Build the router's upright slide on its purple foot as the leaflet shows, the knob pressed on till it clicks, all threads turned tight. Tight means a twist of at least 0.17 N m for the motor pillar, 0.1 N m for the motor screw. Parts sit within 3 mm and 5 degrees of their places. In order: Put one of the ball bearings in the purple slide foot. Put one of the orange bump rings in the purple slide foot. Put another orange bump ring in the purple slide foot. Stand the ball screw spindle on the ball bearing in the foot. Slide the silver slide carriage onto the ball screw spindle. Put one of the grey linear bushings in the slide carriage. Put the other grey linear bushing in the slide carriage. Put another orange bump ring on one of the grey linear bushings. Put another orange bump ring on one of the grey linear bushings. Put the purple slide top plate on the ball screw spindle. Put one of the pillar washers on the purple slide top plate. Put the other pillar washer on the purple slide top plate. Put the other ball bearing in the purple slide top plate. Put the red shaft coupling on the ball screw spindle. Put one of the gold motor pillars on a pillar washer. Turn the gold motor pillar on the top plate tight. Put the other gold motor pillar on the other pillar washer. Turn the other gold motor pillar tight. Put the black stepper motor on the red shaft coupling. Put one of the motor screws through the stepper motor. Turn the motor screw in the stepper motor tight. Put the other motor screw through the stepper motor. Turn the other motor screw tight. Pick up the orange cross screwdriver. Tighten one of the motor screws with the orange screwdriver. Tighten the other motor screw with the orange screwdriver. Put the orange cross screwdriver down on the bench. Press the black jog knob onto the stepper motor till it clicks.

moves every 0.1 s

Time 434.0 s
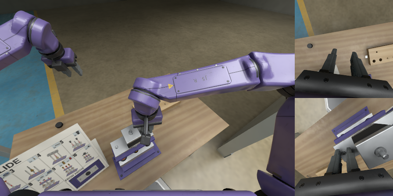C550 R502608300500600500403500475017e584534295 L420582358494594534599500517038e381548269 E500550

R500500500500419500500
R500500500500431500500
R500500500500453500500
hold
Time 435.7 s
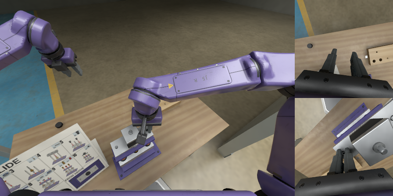C550 R502608300500600501400500507009e584533295 L420582358494594534599500517038e381548269 E500550

R500500499500581500497
R500500499500581500497
R499500499500581500497e498494497
R499500499500581501497
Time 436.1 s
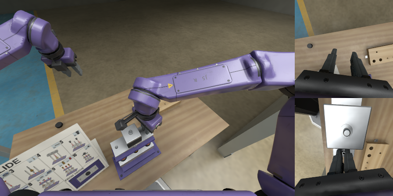C550 R502608300500600501438500579009e583533294 L420582358494594534599500517038e381548269 E500550

R499500499500581501497
R499500499500581501497
R499500499500581500497
R499500499500581500497
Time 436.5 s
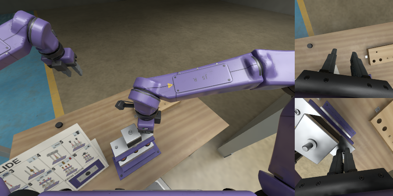C550 R502608300500600500507500600009e583531293 L420582358494594534599500517038e380548269 E500550

R499500499500580500497
R499500499500580501497e498492495
R499500499500580501497
R499500499500581500497
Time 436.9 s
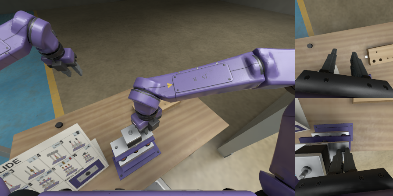C550 R502608300500600500584500554009e582529292 L420582358494594534599500517038e380548269 E500550

R499500499500581500497
R499500499500581500497
R500500499500581500497
R500500499500581500497
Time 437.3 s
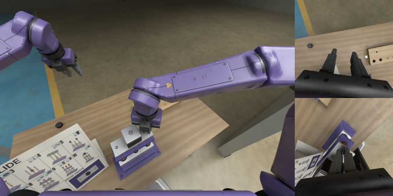C550 R502608300500600500596500474009e582527291 L420582358494594534599500517038e380548269 E500550

R500500499500581500497
R500500499500581500497e495490491
R500500499500581500500
R500500499500580500500
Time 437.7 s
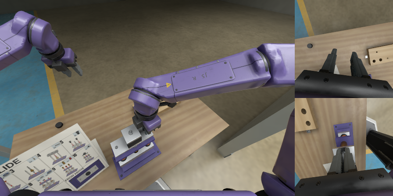C550 R502608300500600500545500411009e581525289 L420582358494594534599500517038e381548269 E500550

R500500499500568500500
R500500499500546500500
hold
hold
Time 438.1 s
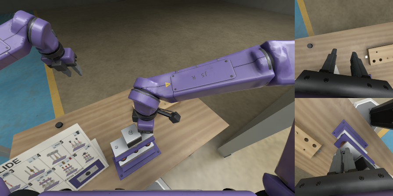C550 R502608300500600501489501401009e579522287 L420582358494594534599500517038e381548269 E500550

hold
hold
hold
R500500499500500500510
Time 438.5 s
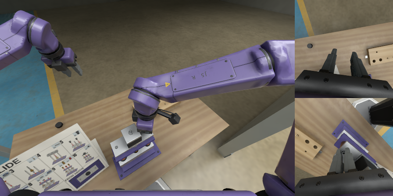C550 R502608300500600500486501401009e579522286 L420582358494594534599500517038e381548269 E500550

R500500499500500500508
hold
hold
R500500500500488500500
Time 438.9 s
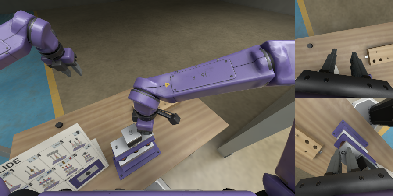C550 R502608300500600500486501401017e579522287 L420582358494594534599500517038e381548269 E500550

R500500500500467500500
R500499500500446500500
R500500500500432500500
R500499500500426500500
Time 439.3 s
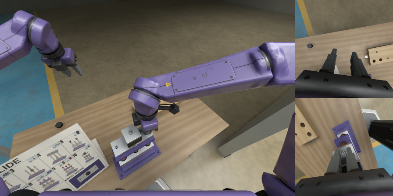C550 R502608300500600500536500407017e580524288 L420582358494594534599500517038e381548269 E500550

R500500500500424500500
R500500500500423500500e503507506
R500500500500423500500
R500500500500423499500
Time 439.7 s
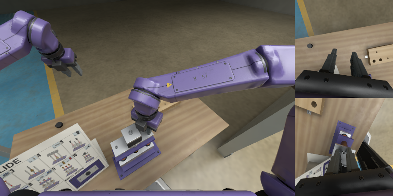C550 R502608300500600500587500451017e582527290 L420582358494594534599500517038e381548269 E500550

R500500500500424499500
R500500500500423500500
R500500500500423500500
R501500500500423500500
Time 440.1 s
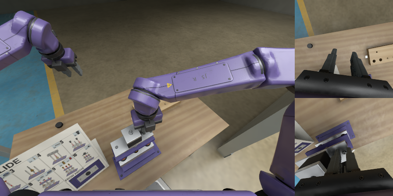C550 R502608300500600500593500537017e582529292 L420582358494594534599500517038e381548269 E500550

R501500500500423500500
R500500500500424500500
R500500500500424500500
R500500500500423500500e501503502
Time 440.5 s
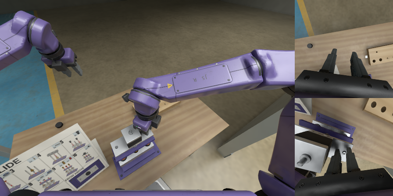C550 R502608300500600500539500592017e583531294 L420582358494594534599500517038e381548269 E500550

R500500500500423500500
R500500500500423500500
R500500500500423500500
R500500500500423500500
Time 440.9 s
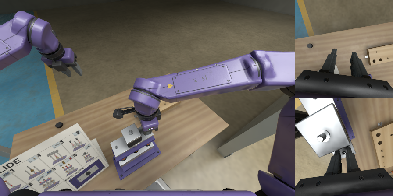C550 R502608300500600500461500592017e583532294 L420582358494594534599500517038e381548269 E500550

R500500500500423500500
R500500499500423500500
R500500499500424499500
R500500500500424499500
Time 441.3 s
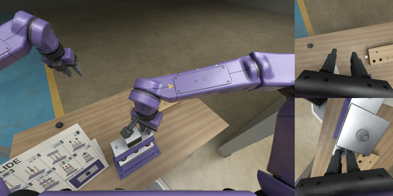C550 R502608300500600500407500537017e584534295 L420582358494594534599500517038e381548269 E500550

R500500500500424499500
R500500500500423500500
R500500500500423500500
R501500500500435500500
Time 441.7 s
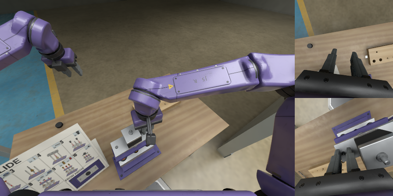C550 R502608300500600500408500460017e584535296 L420582358494594534599500517038e381548269 E500550

R501500500500456500500
R500501500
hold
hold
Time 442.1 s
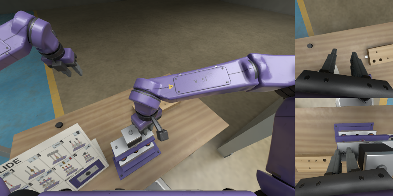C550 R502609300500600500423500436017e584535296 L420582358494594534599500517038e381548269 E500550

R500500500
R500500500500500500483
hold
hold
hold
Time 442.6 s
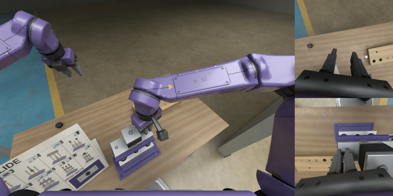C550 R502609300500600500423500436009e584535296 L420582358494594534599500517038e380548269 E500550

R500500499500511500500
R500500499500531500500e499496497
R500500499500551500500
R500500499500564500500
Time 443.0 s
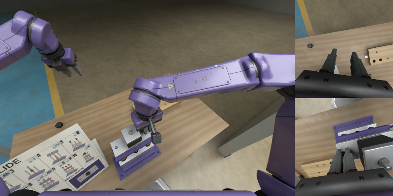C550 R502608300500600501407500462009e584534295 L420582358494594534599500517038e381548269 E500550

R500500499500570500500
R500500499500572500500
R500500499500573500500
R500500499500574500500
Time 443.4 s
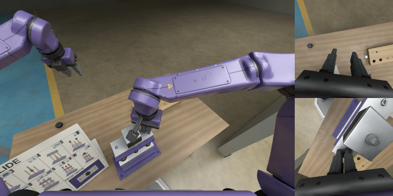C550 R502608300500600500406500534009e584533295 L420582358494594534599500517038e381548269 E500550

R500500499500574501500
R500500499500574501500
R500500499500573501500e499495497
R500500499500573500500
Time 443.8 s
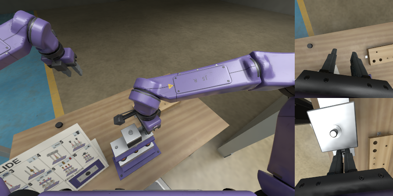C550 R502609300500600500456500590009e584533294 L420582358494594534599500517038e381548269 E500550

R500500499500573500500
R500500499500573500500
R499500499500573500500
R499500499500573500500
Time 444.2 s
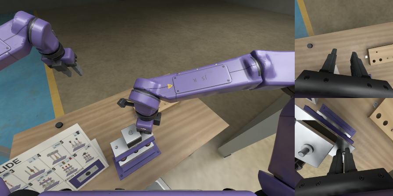C550 R502609300500600500529500596009e583532294 L420582358494594534599500517038e381548269 E500550

R500500499500573500500
R500500499500574500500
R500500499500573500500e498493495
R500500499500573500500
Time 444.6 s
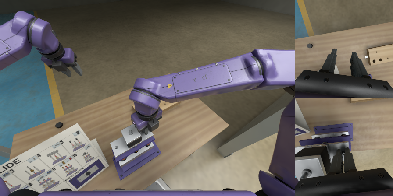C550 R502609300500600500587500550009e583531293 L420582358494594534599500517038e381548269 E500550

R500500499500572500500
R500500499500572500500
R500500499500572500500
R500500499500572500500
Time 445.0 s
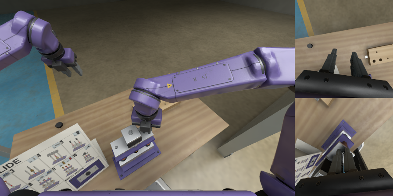C550 R502609300500600500598500478010e582528292 L420582358494594534599500517038e381548269 E500550

R500500499500572500500
R500500500500572500500
R500500500500562500500e495492494
R501500500500542500500
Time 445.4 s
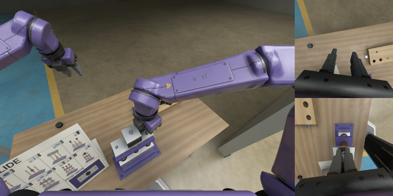C550 R502609300500600500560500420010e581527290 L420582358494594534599500517038e381548269 E500550

hold
hold
hold
hold
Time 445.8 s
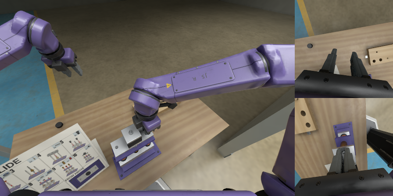C550 R502609300500600500550501413009e581526289 L420582358494594534599500517038e381548269 E500550

hold
R501500500500501500510
R501500500500500500507
R500500500
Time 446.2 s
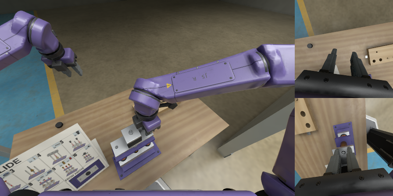C550 R502609300500600500550500413016e581526289 L420582358494594534599500517038e381548269 E500550

hold
R500496500
R500489500
R500476500
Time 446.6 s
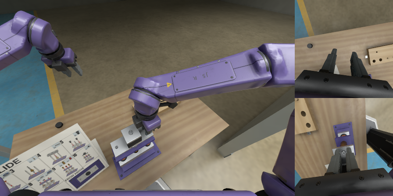C550 R502607300500600500550500413016e581525289 L420582358494594534599500517038e381548269 E500550

R500461500
R500448499
R500441499
R500445499
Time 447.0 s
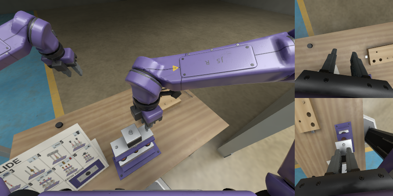C550 R502593300500600501550501413016e583522285 L420582358494594534599500517038e381548269 E500550

R500455499
R500470500
R500483500
hold
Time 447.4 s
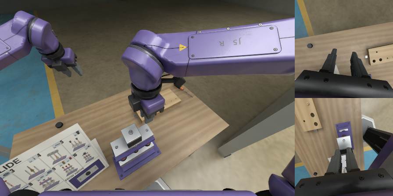C550 R502583300500600501550501413016e584519281 L420582358494594534599500517038e381548269 E500550

hold
hold
hold
B499500500
B490500500
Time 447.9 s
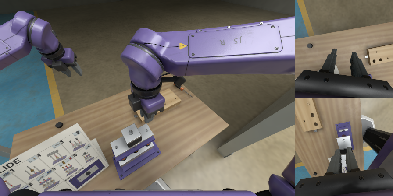C550 R502583300500600500550500413016e584519281 L420582358494594534599500517038e381548269 E500550

B475500500
B460500500
B452500500
B454500501
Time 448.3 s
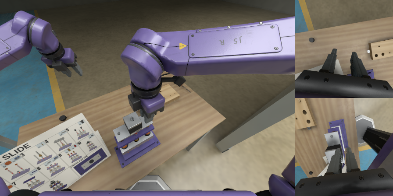C550 R502583300500600500550500413016e584519281 L420582358494594534599500517038e381548269 E500550

B465500501
B483500501
B496500502
B502500507
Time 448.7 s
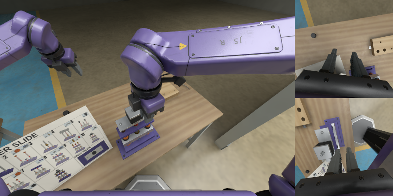C550 R502583300500600501550501413016e584519281 L420582358494594534599500517038e381548269 E500550

B501500514
B500500521
L499497494 B500500527
B500500533
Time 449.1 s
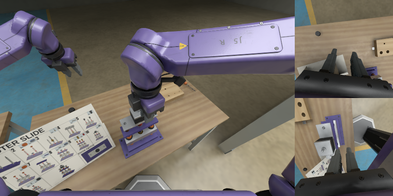C550 R502583300500600501550501413016e585519281 L420582358494594534599500517038e381548271 E500550

L499501501 B500500539
R499501503 B500500544
R499500500 L499500500 B500500550
B500500555
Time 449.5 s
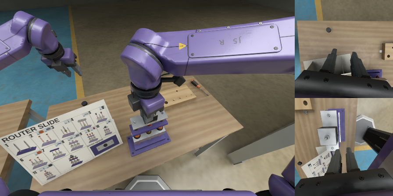C550 R502583300500600500550500413016e585519279 L420582358494594534599500517038e381548271 E500550

B500500560
L499500499 B500500564
B500500569
B500500573
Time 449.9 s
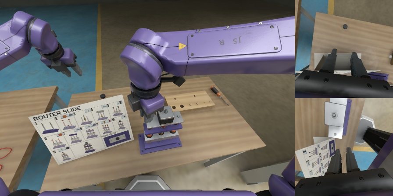C550 R502583300500600500550500413016e585519279 L419582358494594534599500517038e382548272 E500550

L499499499 B500500577
B500500580
B500500583
B500500586
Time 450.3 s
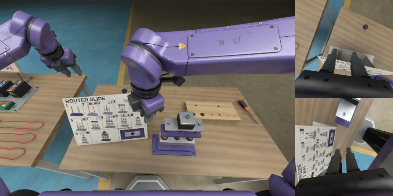C550 R502583300500600500550500413016e585519279 L419582358494594534599500517038e382549272 E500550

R500500500 B500500589
B500500591
B500500592
B500500593
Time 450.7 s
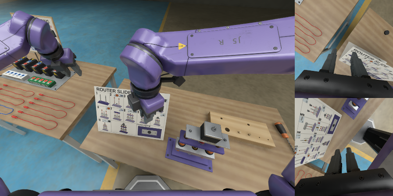C550 R502583300500600500550500413016e586519278 L419582358494594534599500517038e382549272 E500550

L500500499 B500500594
B500500594
B500500594
B500500594
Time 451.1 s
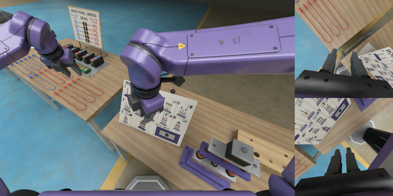C550 R502583300500600500550500413016e585519278 L419582357494594534599500517038e382549272 E500550

B500500593
B500500591
B500500589
B500500587
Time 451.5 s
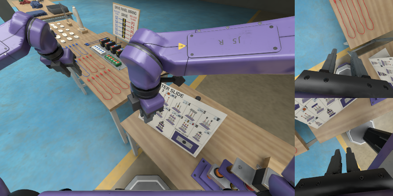C550 R502583300500600500550500413016e585519279 L419582357494594534599500517038e382549272 E500550

B500500585
B500500582
B500500579
B500500575
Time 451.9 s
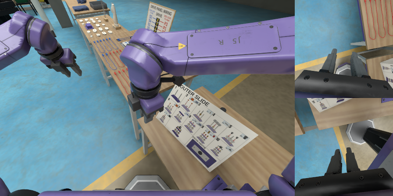C550 R502583300500600500550500413016e585519279 L419582357494594534599500517038e382549272 E500550

B500500571
L501499500 B500500566
B500500561
B500500556
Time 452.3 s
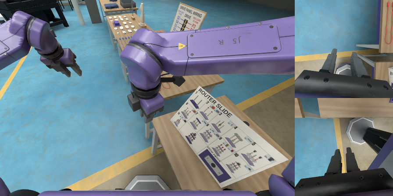C550 R502583300500600500550500413016e584519281 L419582358494594534599500517038e380549269 E500550

L501500500 B500500552
L501500500 B500500547
B500500541
L501500500 B500500535
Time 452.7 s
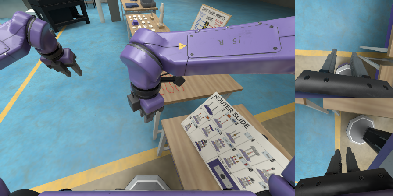C550 R502583300500600500550500413016e584519281 L419582358494594534599500517038e381549269 E500550

B500500529
L502500501 B500500523
R501500500 B500500516
R502500500 L502500501 B500500510
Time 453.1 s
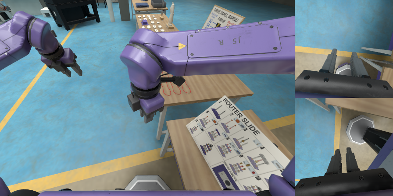C550 R502583300500600500550501413016e584519281 L420582358494594534599500517038e381548269 E500550

hold
B495500501
B487500500
B476500500
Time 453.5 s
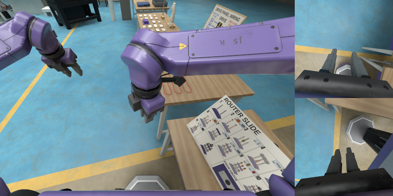C550 R502583300500600500550500413016e584519281 L420583358494594534599500517038e381548269 E500550

B467500500
B457500500
B449500500
B441500500
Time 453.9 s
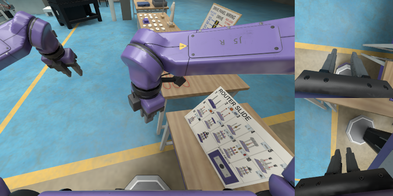C550 R502583300500600500550500413016e584519283 L420582358494594534599500517038e381548271 E500550

B436500500
R500499498 B431500501
B427500501
L500499499 B424500501
